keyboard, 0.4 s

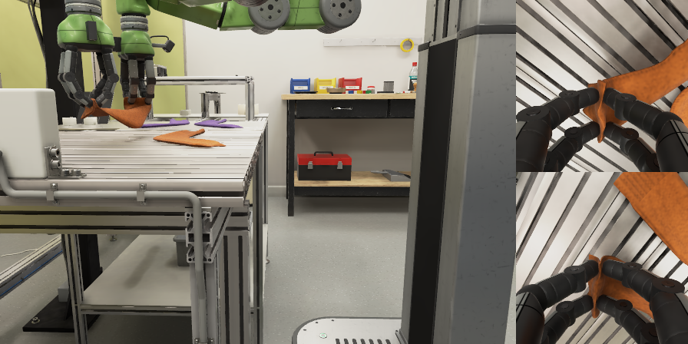R -278 5 938, 0 100 1, 54 1 -84, 1, tips 19 -9 146, 18 8 146, -18 1 145, -18 -16 145. L -316 5 760, 0 100 0, 80 0 60, 1, tips 18 7 147, 18 -10 147, -18 -8 147, -18 8 147. Base. Camera 891, 0 19 98, 100 1 0

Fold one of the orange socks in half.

R> d5 r11 s16 q29 x1 L> d38 r11 s15 e10 x1
